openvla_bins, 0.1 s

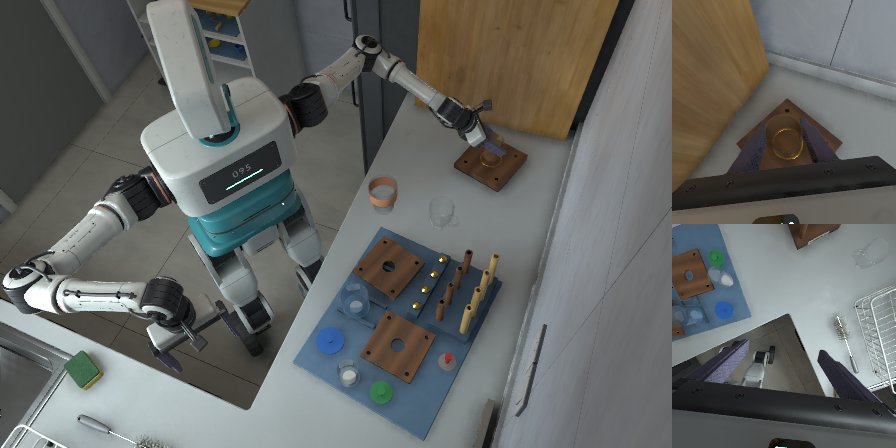R -284 270 1174, 10 54 84, -83 51 -23, 128. L 511 -252 1703, 71 28 64, 18 82 -55, 59. Base. Camera 2198, -10 -54 -84

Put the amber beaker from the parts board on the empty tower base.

128 128 128 128 128 128 255 129 131 133 128 129 127 105 128 128 128
